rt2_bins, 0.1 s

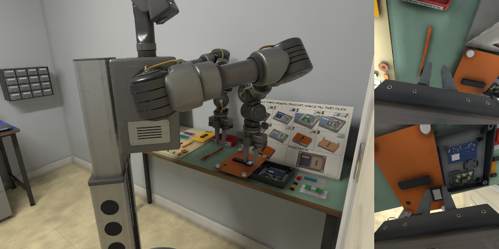R 434 12 867, 0 0 -100, 68 -73 0, 27. L 361 212 882, -1 0 -100, 68 -73 0, 23. Base. Camera 83 -805 1299, 11 95 -30, 99 -13 -4

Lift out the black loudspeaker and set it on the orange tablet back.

0 121 132 125 128 128 128 255 128 128 128 128 128 128 201 128 128 128
